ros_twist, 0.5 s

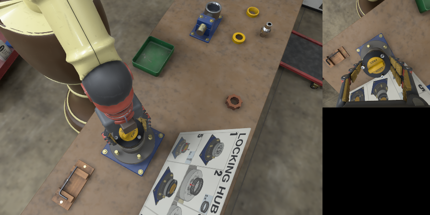R 483 -344 135, 0 -1 -100, 60 80 -1, 86. Camera 629 -487 726, -13 38 -91, 94 35 1

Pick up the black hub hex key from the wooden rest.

twist: {linear: {x: 0.000, y: -0.001, z: -0.001}, angular: {x: 0.00, y: 0.00, z: 0.00}}
gripper: {position: 0.106}
